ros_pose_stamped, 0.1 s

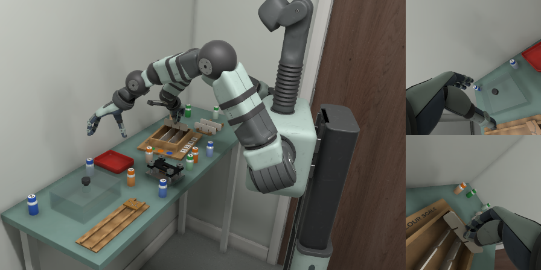R 454 -494 92, -4 -13 -99, -21 -97 13, 0, tips 13 32 105, 20 43 106, 5 43 106, -8 36 48. L 561 29 271, 0 0 -100, -100 0 0, 81, tips 13 10 103, 18 -89 104, 3 -89 105, -11 -90 102. Base. Camera 157 1059 825, 10 -89 -45, -99 -15 8
right_pose: {position: {x: 0.4544, y: -0.4937, z: 0.0925}, orientation: {x: 0.992, y: -0.107, z: -0.011, w: 0.065}}
right_gripper: {position: 0.0000}
right_thumb: {thumb_x: 0.0127, thumb_y: 0.0316, thumb_z: 0.1045}
right_index: {index_x: 0.0200, index_y: 0.0430, index_z: 0.1057}
right_middle: {middle_x: 0.0052, middle_y: 0.0425, middle_z: 0.1057}
right_ring: {ring_x: -0.0085, ring_y: 0.0356, ring_z: 0.0476}
left_pose: {position: {x: 0.5613, y: 0.0286, z: 0.2710}, orientation: {x: -0.707, y: 0.707, z: 0.002, w: 0.000}}
left_gripper: {position: 0.0806}
left_thumb: {thumb_x: 0.0126, thumb_y: 0.0103, thumb_z: 0.1033}
left_index: {index_x: 0.0178, index_y: -0.0890, index_z: 0.1043}
left_middle: {middle_x: 0.0034, middle_y: -0.0895, middle_z: 0.1053}
left_ring: {ring_x: -0.0106, ring_y: -0.0901, ring_z: 0.1021}
base: {forward: 0.0000, left: 0.0000, turn_left: 0.000}

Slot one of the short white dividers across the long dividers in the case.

right_pose: {position: {x: 0.4544, y: -0.4944, z: 0.0922}, orientation: {x: 0.992, y: -0.104, z: -0.012, w: 0.064}}
right_gripper: {position: 0.0001}
right_thumb: {thumb_x: 0.0137, thumb_y: 0.0422, thumb_z: 0.1005}
right_index: {index_x: 0.0185, index_y: 0.0375, index_z: 0.1037}
right_middle: {middle_x: 0.0051, middle_y: 0.0373, middle_z: 0.1032}
right_ring: {ring_x: -0.0084, ring_y: 0.0352, ring_z: 0.0479}
left_pose: {position: {x: 0.5612, y: 0.0288, z: 0.2711}, orientation: {x: -0.707, y: 0.707, z: 0.002, w: 0.000}}
